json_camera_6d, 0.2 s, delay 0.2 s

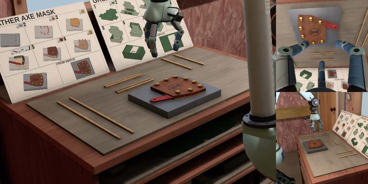R 69 -138 1432, 4 91 40, -99 9 -10, 80, tips 0 -48 147, 41 24 147, -42 24 147. Base. Camera 630, -4 -92 -40
{"arm": {"position": [0.069, -0.138, 1.432], "rotation": [0.125, 0.395, -0.910, -0.991, 0.088, -0.098], "gripper": 0.080, "thumb": [0.000, -0.048, 0.147], "index": [0.041, 0.024, 0.147], "middle": [-0.042, 0.024, 0.147]}, "base": [0.000, 0.000, 0.000]}

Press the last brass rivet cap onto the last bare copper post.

{"done": true}
